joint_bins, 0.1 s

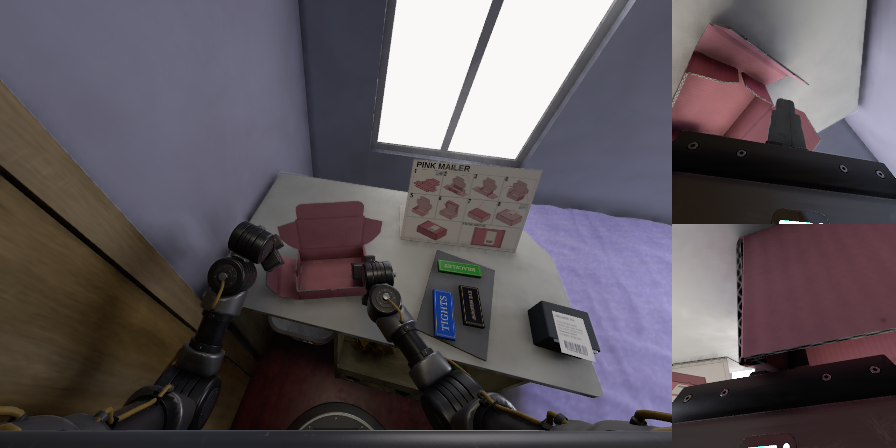R joints 13 -4 -27 79 22 -55 2, 591 -99 28, 62 4 -79, -6 100 0, 10. L joints 15 4 -16 108 -10 -94 -32, 555 184 163, 48 2 -88, 74 53 42, 0. Torso joints 907. Base. Head 0 49. Camera 126 1 780, 66 0 -75, 0 -100 0

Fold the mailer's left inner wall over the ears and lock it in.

128 128 128 128 128 128 128 16 126 130 133 129 133 133 134 1 128 128 128 128 128 128
